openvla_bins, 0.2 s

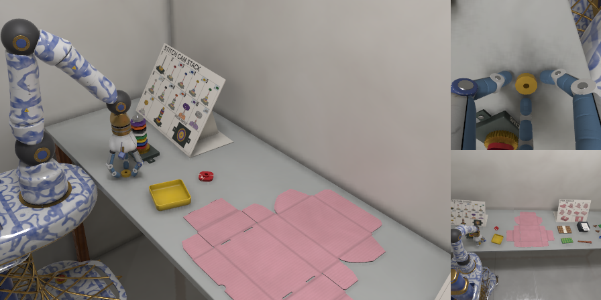R -329 67 1585, -2 84 54, -93 -21 29, 44, tips 0 -30 146, 27 15 147, -26 15 146. Base. Camera 1719, 2 -84 -54

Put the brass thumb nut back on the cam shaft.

128 131 130 128 128 128 80 128 128 128 128 128 128 128 128 128 128 128 128
